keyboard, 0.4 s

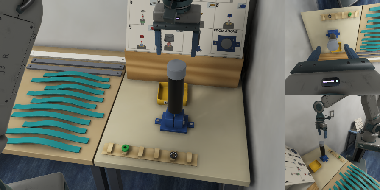R 68 442 646, 1 100 0, -98 1 19, 80. Base. Camera 762, -3 68 73, 100 5 0

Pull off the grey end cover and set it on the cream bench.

> d4 f60 w21 x9
